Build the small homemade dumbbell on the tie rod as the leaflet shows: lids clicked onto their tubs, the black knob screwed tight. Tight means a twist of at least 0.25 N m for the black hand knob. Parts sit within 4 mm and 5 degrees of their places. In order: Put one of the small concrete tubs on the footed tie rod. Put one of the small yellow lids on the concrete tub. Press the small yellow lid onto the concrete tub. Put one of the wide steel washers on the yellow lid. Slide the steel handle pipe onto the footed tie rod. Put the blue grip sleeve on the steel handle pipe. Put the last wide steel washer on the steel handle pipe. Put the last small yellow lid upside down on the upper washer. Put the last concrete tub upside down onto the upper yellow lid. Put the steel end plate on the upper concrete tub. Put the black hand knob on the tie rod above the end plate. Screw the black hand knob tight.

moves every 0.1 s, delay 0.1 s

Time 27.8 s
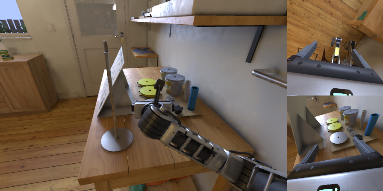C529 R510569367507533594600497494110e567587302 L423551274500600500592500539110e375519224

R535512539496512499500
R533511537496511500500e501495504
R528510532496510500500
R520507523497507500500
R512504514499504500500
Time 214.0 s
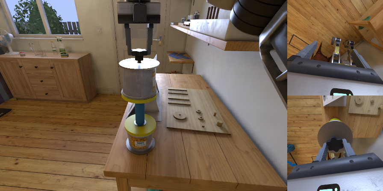C529 R496521358501600500600499501047e546490312 L423550274500600501592500539110e375519224

R499502501499559500500
R499502501499559500500e497495496
R499502501500559500500
R499502502499559500500
R499502502499559500500
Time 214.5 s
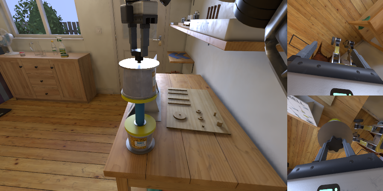C529 R496521358501600500548500412047e545487310 L423550274500600501592500539110e375519224

R499502502500559500500
R500502502499559501500
R500502502500559501500
R500502502500559501500e502502502
R500502502499559501500
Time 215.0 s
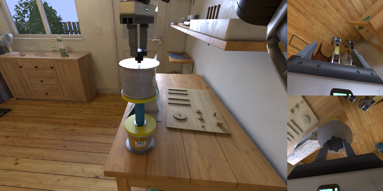C529 R496521358500600500444500417047e544487309 L423550274500600501592500539110e375519224

R500502502500559501500
R500502502500559501500
R500502502500559501500
R500502501500559501500e505501502
R500502501500559501500
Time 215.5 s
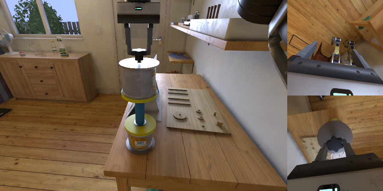C529 R496521358500600500401500511047e544486308 L423550274500600501592500540110e375519224

R501502501500559501500e505501502
R500502501500559501500
R500501501500558501500
R500501501500558500500
R500501501500559500500
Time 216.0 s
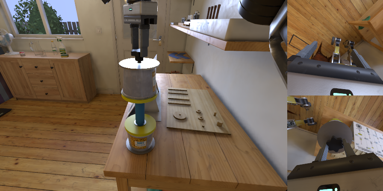C529 R496522358500600500463500593047e545486309 L423550274500600501592500539110e375519224

R500501500500559500500
R500501500500555500500
R500501501500534500500
R500501501500512500500
hold
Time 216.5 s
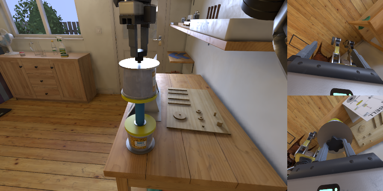C529 R496522358501600500554500584047e544485307 L423550274500600501592500539110e375519224

hold
R500501501500500500517
hold
hold
hold
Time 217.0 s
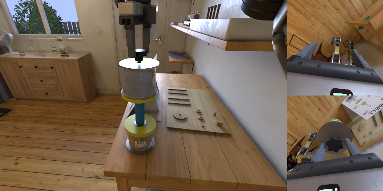C529 R496522358501600500555500583064e544485307 L423550274500600500592500539110e375519224

R500500499501496500500
R500500500501476500500
R500500500500454500500
R500500501500444500500e503505505
R500500501500442500500
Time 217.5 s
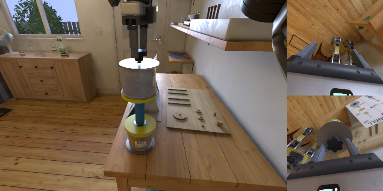C529 R496522358500600501523499597064e546486308 L423550274500600501592500539110e375519224

R499500500500441500500
R500501500500441500500e502505504
R500501500500442500500
R500499499500442500500
R500500500500442500500e500505504
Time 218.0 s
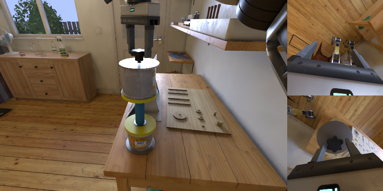C529 R496522358499600501425499566064e547489311 L423550274500600500592500540110e375519224

R500500501500441500500
R500500500500441500500
R500501500500442500500e500505504
R500501500500442500500
R500500500501441500500
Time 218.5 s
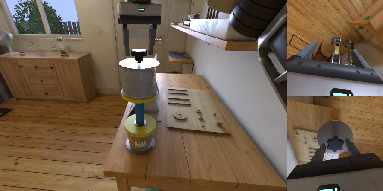C529 R496522358499600499407499464064e547492313 L423550274500600501592500539110e375519224

R500500500500441500500e499504502
R500500500500442500500
R499500500500442500500
R500500500501442500500e499503502
R500500500501441500500
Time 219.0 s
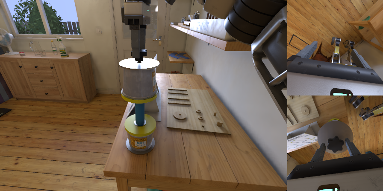C529 R496522358500600499489499401064e546495315 L423550274500600501592500539110e375519224

R500500500500441500500
R500500501500442500500e499502502
R500500500500442500500e500497499
R500500500501441500500e501496498
R500500500501445500460
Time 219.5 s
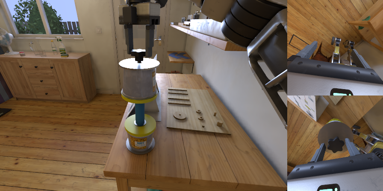C529 R496522358501600499583499444064e546496316 L423550274500600501592500539110e375519224

R500500500500466500460
R500500500500488500460
R500500500500498500490
R500500500500504500490
R500500500500524500490
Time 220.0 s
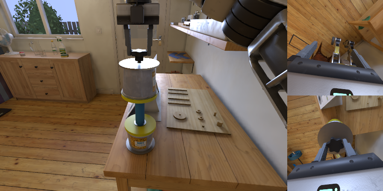C529 R496522358501600500600499494049e546496316 L423550274500600500592500539110e375519224

R500500500500545500500e499496497
R500500500500555500500
R500500500500557500500
R499500500499558500500e500495497
R499500500500558500500
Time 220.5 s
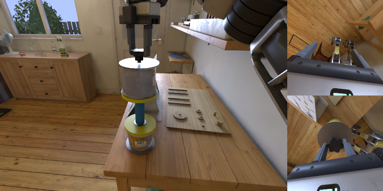C529 R496522358501600500568499426049e546495315 L423550274500600501592500540110e375519224

R499500501500557500500
R499500501499557500500e499496496
R499500501500558501500
R499500501500558501500
R499500502500557501500e498495497
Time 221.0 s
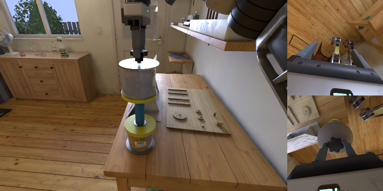C529 R496522358500600500468500405049e547492313 L423551274500600501592500539110e375519224

R499500502500557501500
R499500502500558501500
R499500502500558501500e499493495
R499500503500557501500
R499500503500557501500
